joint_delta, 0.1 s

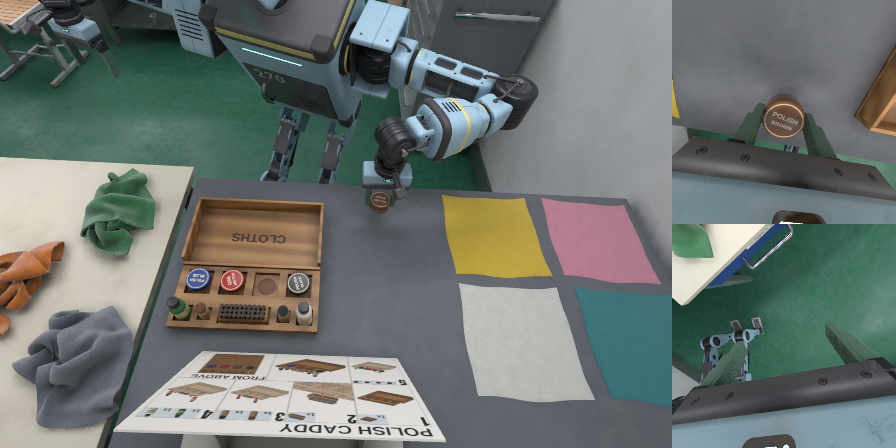R joints -56 83 111 124 104 -110 30, 323 -468 204, 0 0 -100, 0 -100 0, 110. L joints 105 89 -75 137 89 -90 68, 338 381 78, 1 1 -100, 36 -93 0, 53. Torso joints 358. Base. Camera 879 449 770, -52 -18 -84, -38 92 4

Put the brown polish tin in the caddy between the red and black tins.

R498499497500498503499500 L565429460457511472527492 T502
